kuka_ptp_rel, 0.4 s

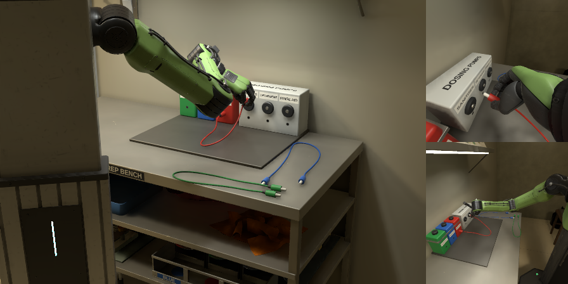R joints 13 49 94 -109 129, 442 -588 131, 37 -35 -86, -66 -75 2, 11, tips 15 34 124, 24 60 125, 6 60 124, -10 44 55. Torso joints 700. Base. Camera -1318 -166 654, 92 -16 -35, -18 -98 0

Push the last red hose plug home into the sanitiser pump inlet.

PTP_REL {A1 -0.63, A2 -1.94, A3 -2.04, A4 2.99, A5 0.82}
GRIP(0.0)
